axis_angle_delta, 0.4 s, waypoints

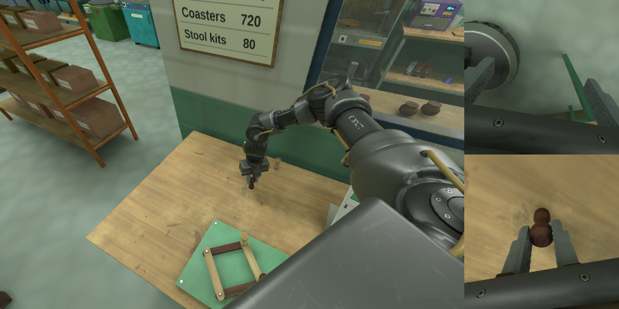R 514 -388 60, 0 0 -100, -30 -95 0, 25. L 331 450 163, 0 0 -100, 99 13 0, 110. Base. Camera 119 -42 765, 59 -36 -72, -52 -85 0

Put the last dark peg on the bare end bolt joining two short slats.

right position: -1.5 2.8 6.1; rotation: 0.00 0.00 1.00 24.7; gripper: 0.0
left position: 0.0 0.0 0.0
base: 0.0 0.0 0.0
